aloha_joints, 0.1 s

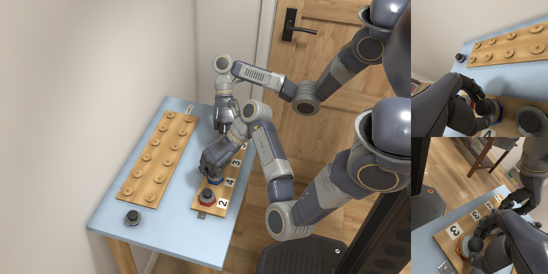R joints 18 31 -21 74 49 -112 -98, 444 -147 59, 0 0 -100, -37 93 0, 32, tips 15 24 124, 24 70 125, 6 70 125, -10 41 64, -21 39 58. L joints -8 26 -48 89 -19 -107 87, 444 21 63, 0 0 -100, -77 -63 0, 32, tips 15 -24 125, 24 -70 125, 6 -70 125, -10 -40 66, -21 -39 59. Torso joints 646. Base. Camera 257 710 935, 21 -67 -72, -95 -30 0
[-0.143, 0.454, -0.832, 1.545, -0.332, -1.864, 1.513, 0.33, 0.015, -0.024, 0.125, 0.024, -0.070, 0.125, 0.006, -0.070, 0.125, -0.010, -0.040, 0.066, -0.021, -0.039, 0.059, 0.323, 0.545, -0.370, 1.289, 0.850, -1.956, -1.704, 0.33, 0.015, 0.024, 0.124, 0.024, 0.070, 0.125, 0.006, 0.070, 0.125, -0.010, 0.041, 0.064, -0.021, 0.039, 0.058, 0.646, 0.000, 0.000, 0.000]

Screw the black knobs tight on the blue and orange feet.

[-0.229, 0.531, -0.789, 1.441, -0.285, -1.989, 1.727, 0.32, 0.015, -0.024, 0.124, 0.024, -0.070, 0.125, 0.006, -0.069, 0.125, -0.010, -0.041, 0.066, -0.021, -0.039, 0.060, 0.314, 0.618, -0.446, 1.198, 0.885, -2.016, -1.857, 0.33, 0.015, 0.024, 0.124, 0.024, 0.069, 0.125, 0.006, 0.070, 0.125, -0.010, 0.041, 0.065, -0.021, 0.039, 0.058, 0.646, 0.000, 0.000, 0.000]
